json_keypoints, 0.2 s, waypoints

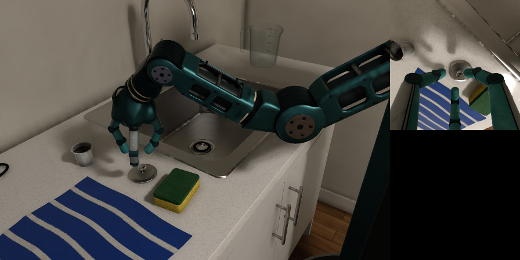R 393 -532 971, 5 -10 -99, -18 98 -11, 42, tips 0 -29 152, 25 15 152, -25 15 152. Camera 796 -51 1420, -66 -51 -54, -59 80 -3
{"arm": {"points": [387.1, -519.9, 1090.3, 398.9, -562.2, 974.3, 387.6, -501.5, 967.7], "thumb": [0.0, -29.1, 152.4], "index": [25.5, 14.7, 152.0], "middle": [-25.5, 14.7, 152.0]}}

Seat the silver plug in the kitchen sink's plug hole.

{"arm": {"points": [387.1, -520.5, 1089.8, 398.8, -562.6, 973.7, 387.5, -501.5, 967.2], "thumb": [0.0, -29.7, 152.3], "index": [25.5, 15.0, 151.9], "middle": [-25.5, 15.0, 151.9]}}
